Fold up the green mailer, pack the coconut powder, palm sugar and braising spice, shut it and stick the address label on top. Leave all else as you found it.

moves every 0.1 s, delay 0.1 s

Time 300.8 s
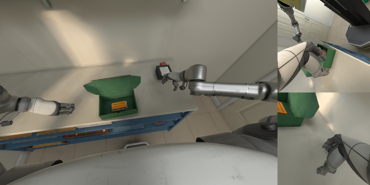C556 R556638357507600506433500575076t511505634i525597635m507597635r488597632e643566290 L400626306511587549402500522035t514475634i525424635m506423635r489423632e348524228 E492556

R553497522502491499500
R554496522502491499500
R553496522502492499500
R553496522501492499500
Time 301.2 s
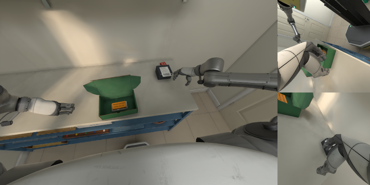C556 R579637367507599509424500565076t511505634i525597635m507597635r488597632e647550286 L400626306511587549402500522035t514475634i525424635m506423635r489423632e348524228 E492556

R554496522501492498500
R553496522501492498500
R552496521501491498500
R552496521501490499500
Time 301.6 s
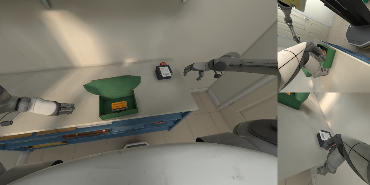C556 R601636377508599512417500557076t511505634i525597635m507597635r488597632e646542287 L400626306511587549402500522035t514475634i525424635m506423635r489423632e348524228 E492556

R552496521501491499500
R552497522502491499500e492519517
R549497521502492498500e490518520
R531497513501495499500
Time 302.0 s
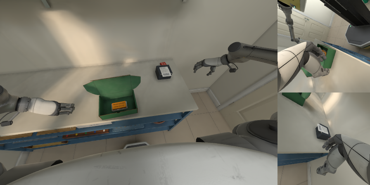C556 R622634387507599515411499545076t511505634i525597635m507597635r488597632e644548292 L400626306511587549402500522035t514475634i525424635m506423635r489423632e348524228 E492556

R512499504500498499500
hold
hold
hold
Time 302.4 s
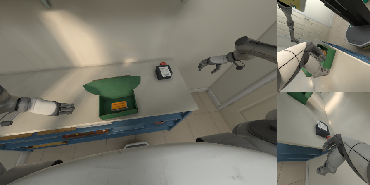C556 R630634390506599516409499540076t511505634i525597635m507597635r488597632e642551295 L400626306511587549402500522035t514475634i525424635m506423635r489423632e348524228 E492556

hold
B499498503
B497492511
B494482523
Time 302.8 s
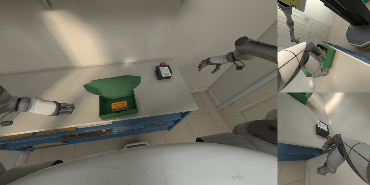C556 R630634390507599516409500541076t511505634i525597635m507597635r488597632e642551295 L400626306511587549402500522035t514475634i525424635m506423635r489423632e348524228 E492556

B491472536
B488463547
B485456557
B484450566
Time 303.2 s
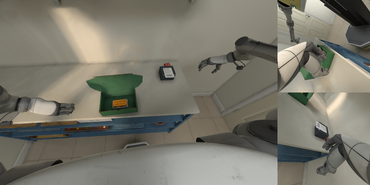C556 R631633390507598516409500541076t511505634i525597635m507597635r488597632e643551295 L400626306511587549402500522035t514475634i525424635m506423635r489423632e349524228 E492556

B483444573
B482440578
B481438580
B482438581
